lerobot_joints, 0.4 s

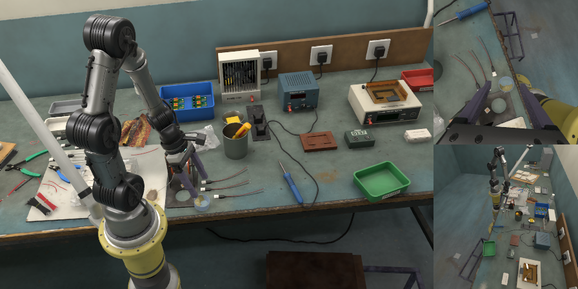R joints -16 -2 32 137 -58 25 -38, 221 -25 92, 10 -35 -93, -94 -34 3, 64. Camera -267 -601 942, 52 52 -68, 65 -75 -7
{"j1.pos": -16.4, "j2.pos": -2.1, "j3.pos": 32.0, "j4.pos": 136.5, "j5.pos": -58.3, "j6.pos": 25.0, "j7.pos": -38.1, "grip.pos": 81}

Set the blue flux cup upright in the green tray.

{"j1.pos": -17.0, "j2.pos": -2.6, "j3.pos": 35.7, "j4.pos": 135.7, "j5.pos": -60.3, "j6.pos": 22.9, "j7.pos": -35.3, "grip.pos": 81}
